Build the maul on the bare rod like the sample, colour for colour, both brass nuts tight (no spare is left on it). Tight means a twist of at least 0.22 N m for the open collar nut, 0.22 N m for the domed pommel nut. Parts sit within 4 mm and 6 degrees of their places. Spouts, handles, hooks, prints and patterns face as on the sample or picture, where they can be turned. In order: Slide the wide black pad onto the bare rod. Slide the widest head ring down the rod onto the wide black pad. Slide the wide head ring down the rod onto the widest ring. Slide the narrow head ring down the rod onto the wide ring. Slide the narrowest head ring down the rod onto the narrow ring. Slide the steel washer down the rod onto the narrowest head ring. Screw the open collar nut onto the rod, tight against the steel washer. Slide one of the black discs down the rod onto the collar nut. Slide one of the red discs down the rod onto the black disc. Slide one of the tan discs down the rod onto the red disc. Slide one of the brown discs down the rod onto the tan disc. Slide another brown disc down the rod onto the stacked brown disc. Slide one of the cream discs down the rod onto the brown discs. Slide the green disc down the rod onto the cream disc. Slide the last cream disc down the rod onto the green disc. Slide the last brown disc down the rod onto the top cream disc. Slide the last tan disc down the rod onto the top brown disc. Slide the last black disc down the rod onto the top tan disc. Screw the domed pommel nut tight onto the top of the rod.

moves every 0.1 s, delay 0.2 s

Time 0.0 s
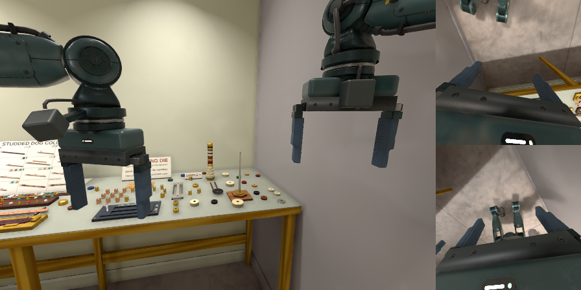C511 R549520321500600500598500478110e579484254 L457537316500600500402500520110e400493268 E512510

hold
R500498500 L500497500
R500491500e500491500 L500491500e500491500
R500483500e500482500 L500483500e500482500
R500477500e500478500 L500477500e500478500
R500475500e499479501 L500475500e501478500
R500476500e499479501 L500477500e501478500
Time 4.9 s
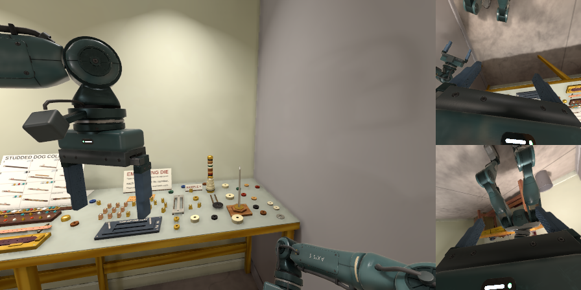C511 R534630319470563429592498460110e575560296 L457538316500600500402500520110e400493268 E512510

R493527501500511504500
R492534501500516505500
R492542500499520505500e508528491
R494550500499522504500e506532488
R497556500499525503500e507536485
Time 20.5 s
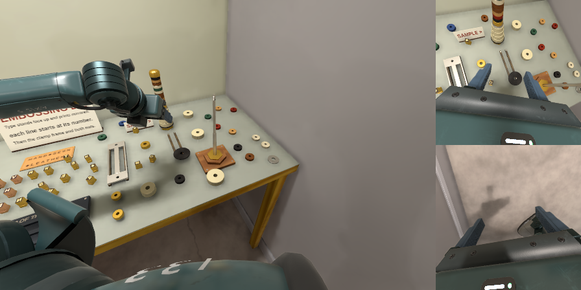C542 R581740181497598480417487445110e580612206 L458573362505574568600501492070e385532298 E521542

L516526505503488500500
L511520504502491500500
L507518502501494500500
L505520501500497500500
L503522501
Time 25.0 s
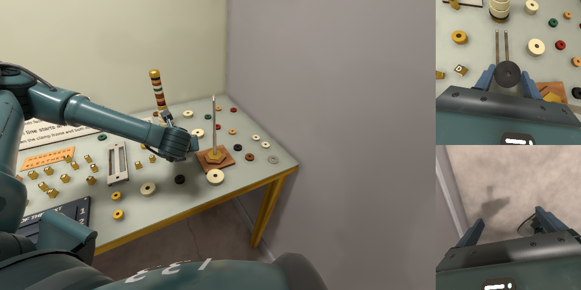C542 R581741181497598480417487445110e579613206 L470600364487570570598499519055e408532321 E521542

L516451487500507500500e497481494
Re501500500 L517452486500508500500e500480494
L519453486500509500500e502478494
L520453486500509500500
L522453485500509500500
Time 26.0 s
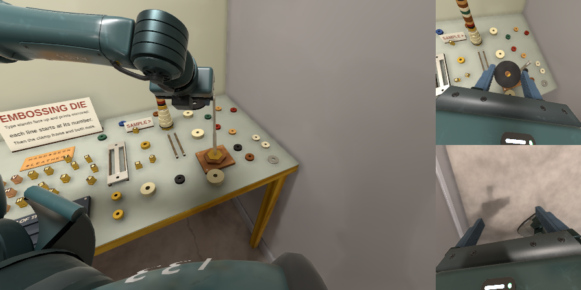C542 R581741181497598480417487445110e579613206 L489549349507569572599500490055e409509315 E521542

L512497494
L506507498
L502511500
L500509500
L500505500
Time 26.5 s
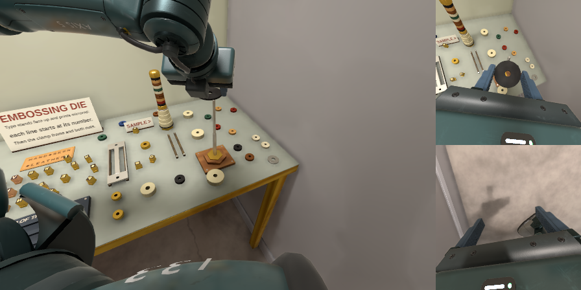C542 R581741181497598480417487445110e579613206 L497543345511569571599501484055e416503316 E521542

hold
L500500500
hold
L500500501
L501500508
L502501517
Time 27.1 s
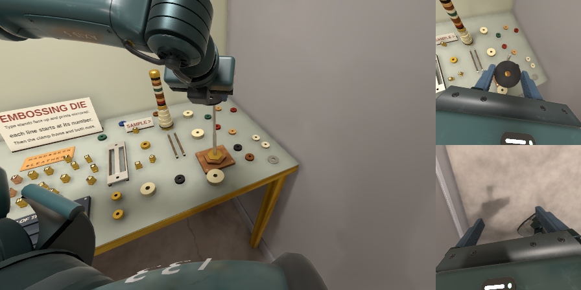C542 R581741181497598480417487445110e579613206 L498546345511569571599500484055e416504317 E521542

L503501525
L503501529
L502502522
L501503512
L501502505
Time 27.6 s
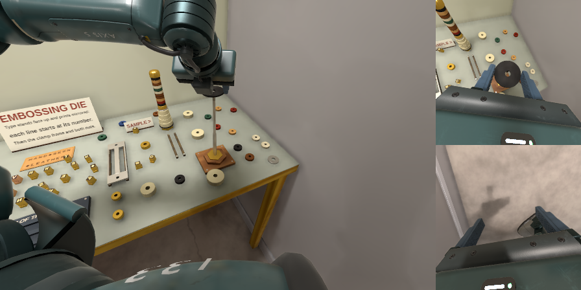C542 R581741181497598480417487445110e579613206 L499546356511570571599500484055e417506318 E521542

L500502502
L500503501
L500503500
hold
hold
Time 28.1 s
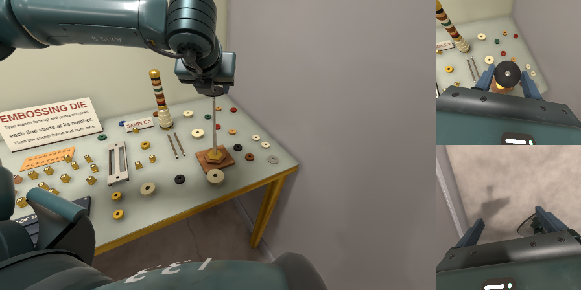C542 R581741181497598480417487445110e579613206 L499547358511569571599500484055e417507319 E521542

hold
L500501500
L500503500
L500507500
L500512500e501501501
L501521500e501504503
L501531499e502510506
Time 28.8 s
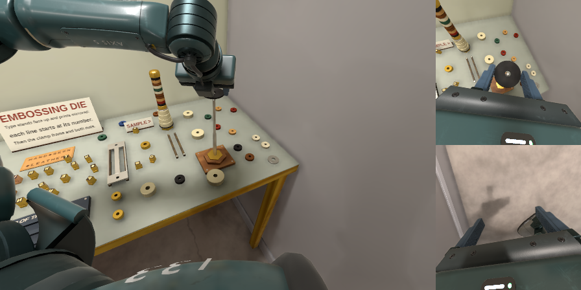C542 R581741181497598480417487445110e579613206 L499549358511569571599500484055e417508319 E521542

L500543500e503518509
L500551500e505520510
L500554500e507523511
L500554500e508524511
L499554500e509525510
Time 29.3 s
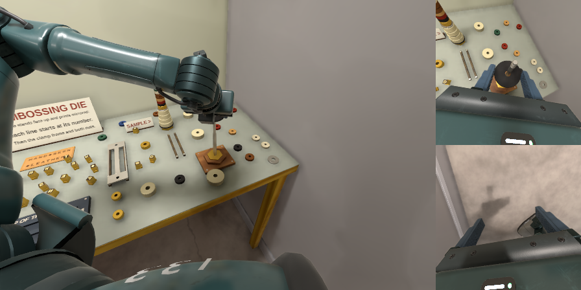C542 R581741181497598480417487445110e579613206 L500568358511569571599500484055e419515323 E521542

L500552500e510525509
Re501500500 L500545500e509523508
L500536500e508519506
Re497500500 L499525499
L499515499
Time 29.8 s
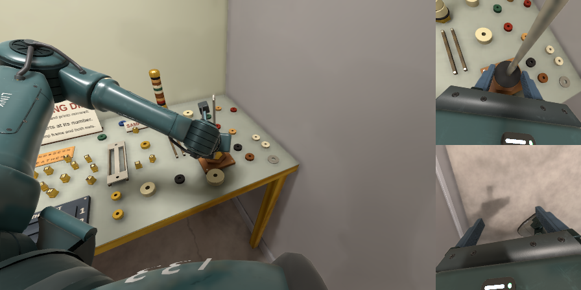C542 R582740181498598480417487445110e579613206 L500596358512570571599500484055e424528328 E521542

L500506500
hold
hold
L500500500500500500514
hold
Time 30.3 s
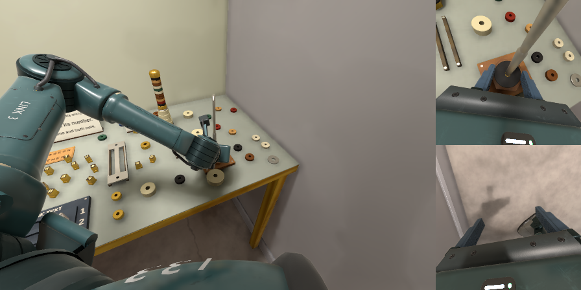C542 R581741181497598480417487445110e579613206 L500604358512570571599499483055e426532329 E521542

hold
hold
L500499496
L499496490
L497493483
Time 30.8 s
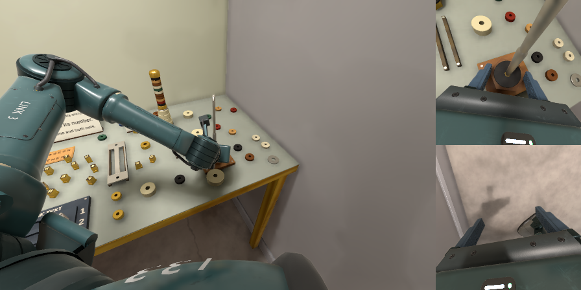C542 R581741181497598480417487445110e579613206 L500604358512570571599499483069e426532329 E521542

L497490477
L498489477500499500496
L500490482500497500500e509494502
L502490484500493501500
L503489482500490501500
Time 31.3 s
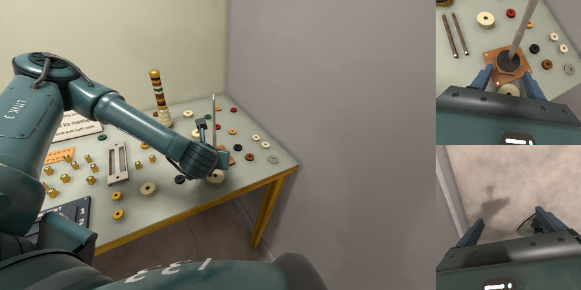C542 R581741181497598480417487445110e579613206 L499599347512570571599499484065e425532329 E521542

L504491483499490500500
L503496488499492500500
L502504493500495500500
L501512495
L501515496
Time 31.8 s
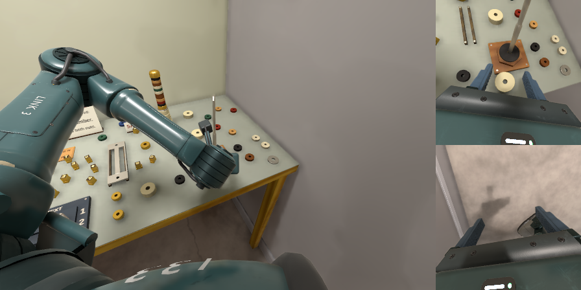C542 R581741181497598480417487445110e578613206 L500596340500570571600499500065e435530332 E521542

L501512498
L500508500
hold
hold
hold
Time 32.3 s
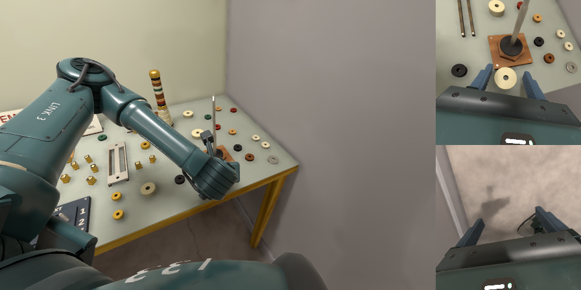C542 R581741181497598480417487445110e578613206 L500602338500570571600499501065e438535333 E521542

L500505498
L500511497
L500515498
L500515499e505507501
L499512499e504504500
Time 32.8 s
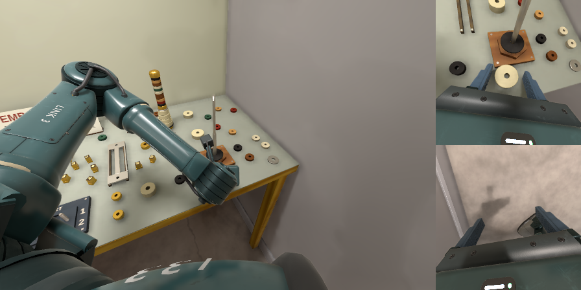C542 R581741181497598480417487445110e578613206 L500605338500570571600499501065e439536333 E521542

L500508499
hold
L500501500
L500500501500500500480
hold
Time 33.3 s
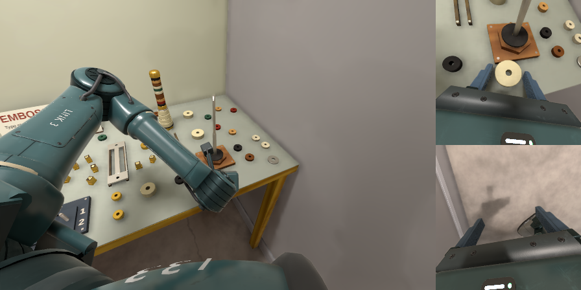C542 R581741181497598480417487445110e578613206 L500609337500570571600499501065e441539333 E521542

L500500500
hold
hold
hold
L500492500
L500482500
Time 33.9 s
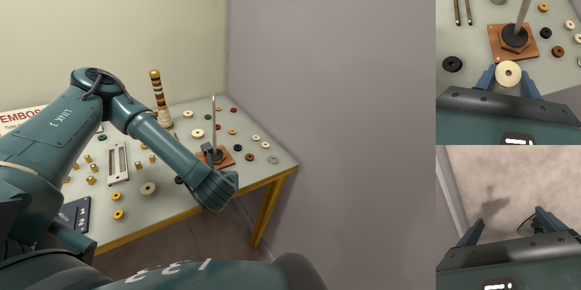C542 R581741181497598480417487445110e578613206 L500610337500570571600499501054e441539333 E521542

L501470501
L503460503e494476497
L507454505500501500500e494470496
L512452507500503500500e495470495
L513451509500503500500e495472494
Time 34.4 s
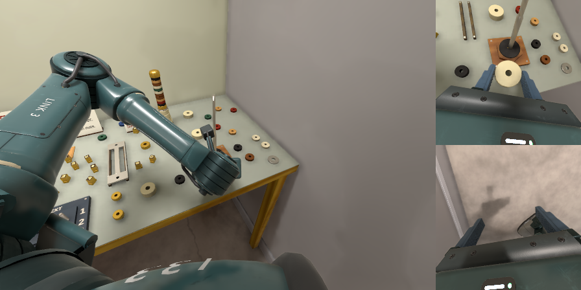C542 R581741181497598480417487445110e578613206 L501595338500570571600499500054e438532332 E521542

L513451511500502500500e495474494
L512451512500503500500e494476493
L510451512500503500500e493477492
L507451514500503500500e491479491
L504452516501504500500e488483491
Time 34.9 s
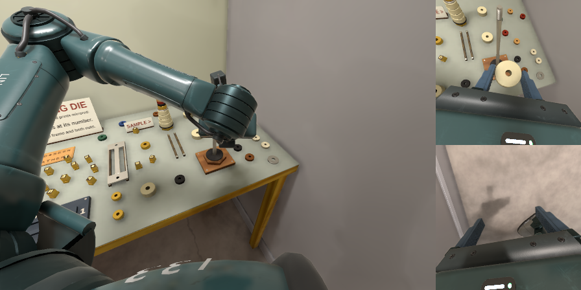C542 R581741181497598480417487445110e578613206 L508568344504570571600500495054e435517329 E521542

L497454519501504499500e483486490
L491458521500505499500
L484469520500505500500
L479482518501504500500
L482497513501503500500
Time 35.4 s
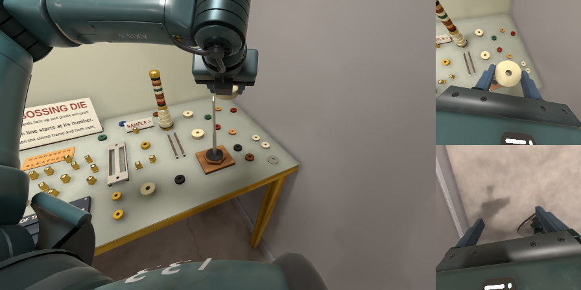C542 R581741181497598480417487445110e578613206 L506543353509570571599500487054e427508324 E521542

L488507508
L495512504
L499513501
L500511500
L500508500
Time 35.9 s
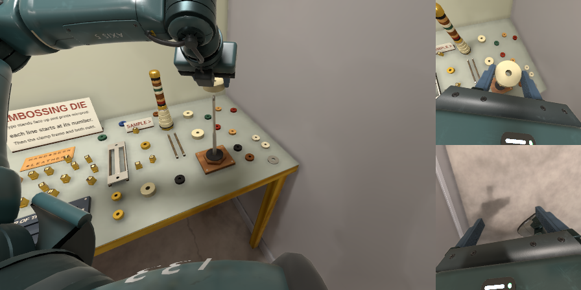C542 R581741181497598480417487445110e578613206 L500544359511569571599500484054e417512321 E521542

hold
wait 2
L500500500
L500502499
L500507499500501500500
L499512500
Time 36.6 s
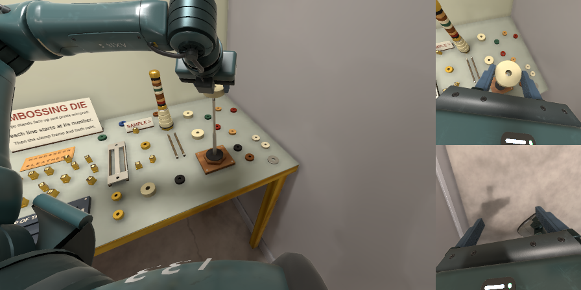C542 R581741181497598480417487445110e578613206 L500547359511569571599500484054e417513322 E521542

L499522500e499506501
L500532500
L501542500
L500549500
L500553500e504521507
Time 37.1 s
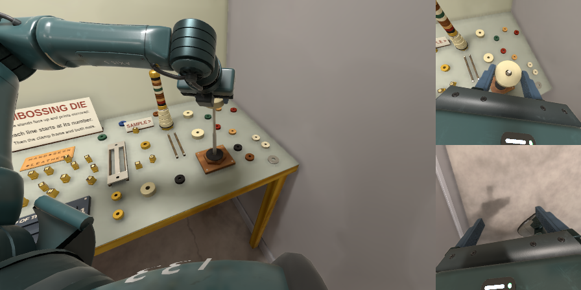C542 R581741181497598480417487445110e579613206 L500556358512569571599500483054e417517323 E521542

L500553500e506521507
L500552500e507523507
Re501500500 L500551500e507524506
L500544499
L500534499
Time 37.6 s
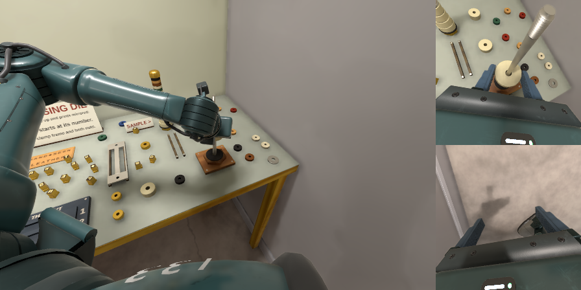C542 R581741181497598480417487445110e577613206 L500585358513570571599500483054e419529327 E521542

L499523500
L500514500
L500506500
hold
hold
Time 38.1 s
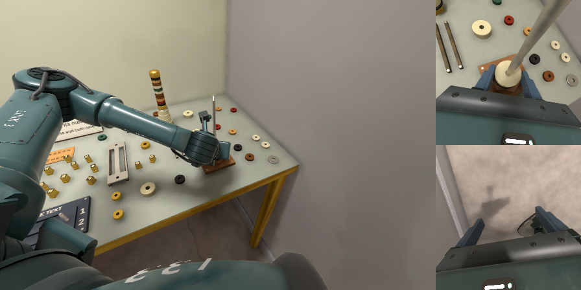C542 R581741181497598480417487445110e579613206 L500601358513570570598499483054e422538328 E521542

L500500500500499500510
hold
hold
hold
L499498496
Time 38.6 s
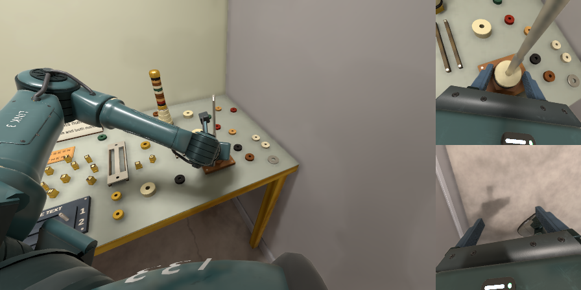C542 R581741181497598480417487445110e579613206 L500602358513570571599499483064e422538328 E521542

L499493490
L497487483
L495482477e496489498
L491483480500501500497
L486487491500503501500
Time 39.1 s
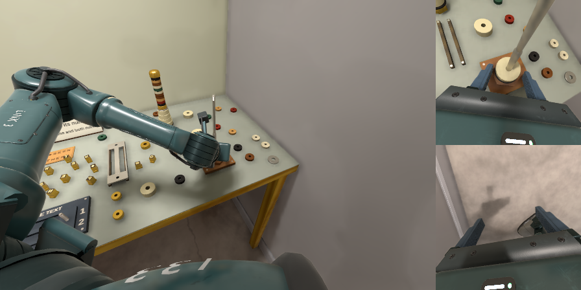C542 R581741181497598480417487445110e579613206 L499599354513570571599499483064e421537328 E521542

L477490503500507500500
L468490512500510500500
L465490521500512500500
L470492529500513500500e455499462
L478495538500511500500
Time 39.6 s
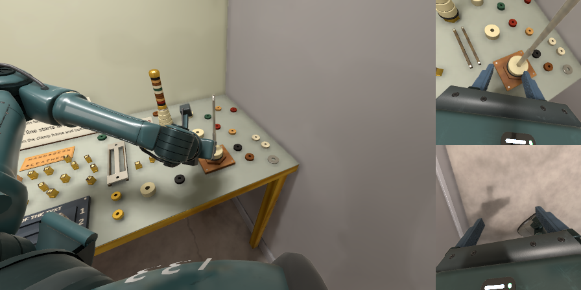C542 R581740181497598480417487445110e579613206 L489591351519570569597500474061e405533319 E521542

L486498545500508500500
L495502549500507500500
L503504551500506500500
L508507547500505501500e520494519
L511509539501504500500e522494519
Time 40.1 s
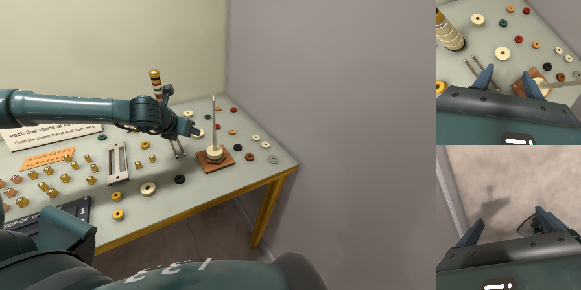C542 R581741181497598480417487445110e579613206 L479589373531570565590500456061e393533309 E521542

L509513528501503500500
L506522516
L503523507
L502517502
L501509500
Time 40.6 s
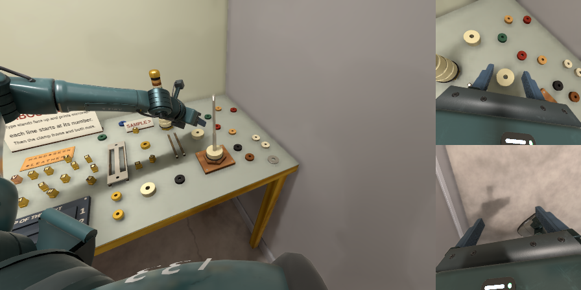C542 R581741181497598480417487445110e579613206 L483596391535570563587501450061e403533318 E521542

hold
hold
hold
L500506499
L500512499499500500500
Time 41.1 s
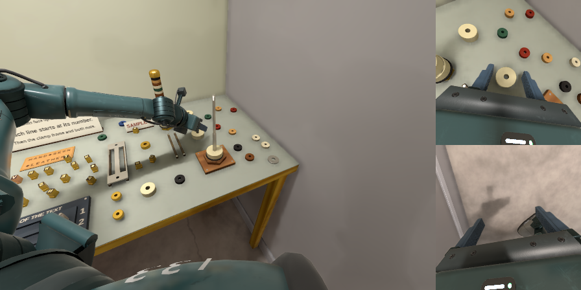C542 R581741181497598480417487445110e579613206 L483601392535570563587501450061e404535319 E521542

L500515499
L500515499
L500513500
L500508501
L500504500
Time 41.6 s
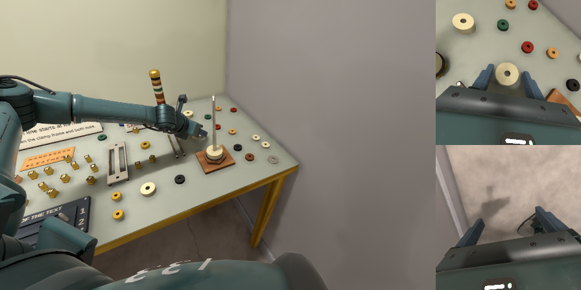C542 R581741181497598480417487445110e579613206 L483608391535570562587500450061e405538320 E521542

hold
hold
L500500500500500500480
hold
hold
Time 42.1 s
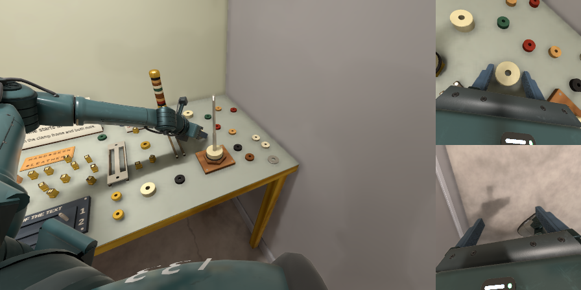C542 R581741181497598480417487445110e579613206 L483609392535570562587500450060e406539320 E521542

hold
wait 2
L500492500
L500481499e497488498
L499466497
L498456494500499500500
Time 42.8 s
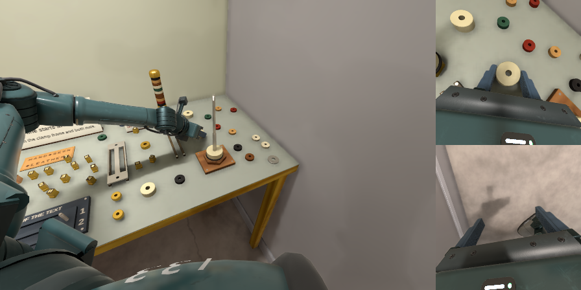C542 R581741181497598480417487445110e579613206 L483608391535570562587500450050e406539320 E521542

L497452488500497500500
L496451483500495500500e488484488
L496451479500495500500e488484487
L497451478500495500500e490486488
L500451477500494500500e494486491
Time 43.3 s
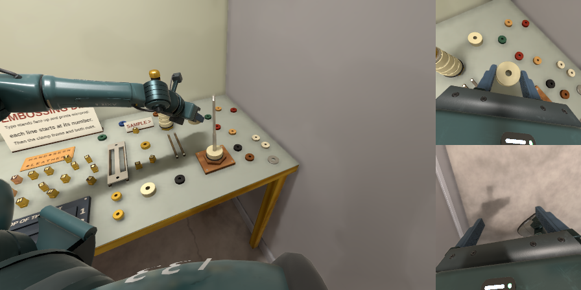C542 R581741181497598480417487445110e578613206 L482585387532570564589501454050e400530315 E521542

L502451477500494500500
L506452476499493501500
L510454475499493500500
L517457474500492500500
L523461474500491500500e525468509
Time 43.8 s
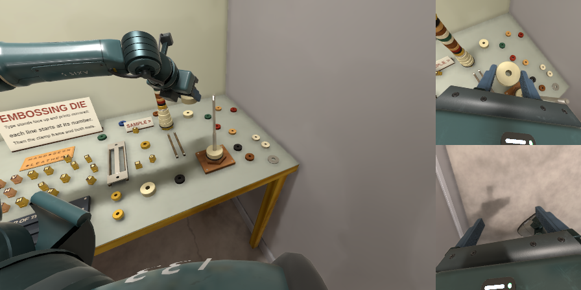C542 R582740181497598480417487445110e580612206 L482558374525570567594501465050e397522310 E521542

L530471477500491500500e534466511
L532482481500491500500
L527495487500494500500
L518504493500497500500
L509512497500498500500
